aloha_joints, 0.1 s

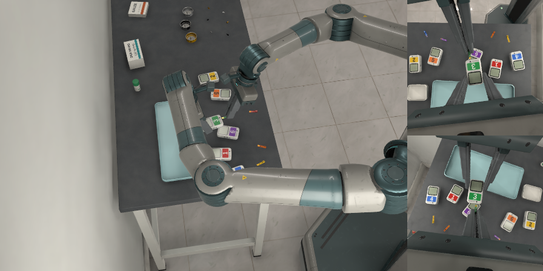R joints 81 1 -80 81 -107 81 19, 637 179 101, 15 26 -95, 86 -51 0, 5. L joints 82 40 -81 76 100 -91 -84, 676 259 93, -15 -26 -96, -86 50 0, 44. Torso joints 662. Camera 39 890 1428, 39 -37 -84, -75 -66 -5
[1.430, 0.700, -1.407, 1.327, 1.744, -1.585, -1.474, 0.34, 1.407, 0.012, -1.404, 1.410, -1.867, 1.409, 0.334, 0.04, 0.662]

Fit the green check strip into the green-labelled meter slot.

[1.430, 0.701, -1.407, 1.327, 1.744, -1.585, -1.475, 0.27, 1.406, 0.009, -1.405, 1.407, -1.868, 1.408, 0.334, 0.00, 0.662]
